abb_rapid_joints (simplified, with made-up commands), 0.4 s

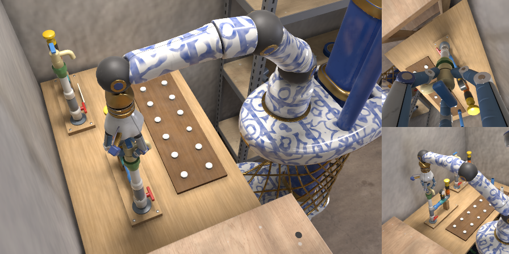R joints -28 39 -37 66 23 81 55, 602 78 316, 2 1 -100, 50 -87 0, 22, tips 0 -20 145, 16 10 144, -16 10 144. Torso joints 555. Base. Camera 681 648 1091, -25 -58 -78, -91 40 0
MoveAbsJ [-28.2,38.8,-36.6,66.2,23.1,80.6,54.5], v10, fine, tool0;
g_MoveTo 21.7;
Set_thumb [0.0,-19.5,145.1];
Set_index [15.8,9.7,144.3];
Set_middle [-15.9,9.5,143.9];
Set_torso [554.8];
Set_base [0.0,0.0,0.0];

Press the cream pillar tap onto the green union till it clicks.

MoveAbsJ [-27.4,39.4,-36.0,65.4,23.4,81.8,54.3], v20, fine, tool0;
g_MoveTo 6.7;
Set_thumb [0.0,-1.0,136.1];
Set_index [-6.2,-3.3,130.8];
Set_middle [6.1,-3.4,130.4];
Set_torso [552.7];
